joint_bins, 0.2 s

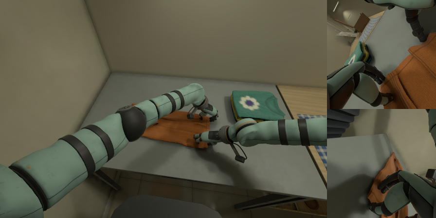R joints 75 58 -105 109 66 -13 -5, 417 -115 16, 21 4 -98, 9 99 6, 33, tips 12 16 104, 18 62 105, 3 62 105. L joints 72 -3 -57 30 96 -57 -43, 544 -133 15, 14 3 -99, -4 100 3, 32, tips 13 -17 104, 18 -62 105, 3 -62 105. Torso joints 275. Base. Head 8 46. Camera 121 9 596, 62 10 -78, 14 -99 -1

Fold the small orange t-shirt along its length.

128 127 126 126 129 130 126 106 128 128 128 128 128 128 128 128 128 129 125 130 121 129 129 122 102 128 128 128 128 128 128 128 128 128 128 128 128 128 128 128
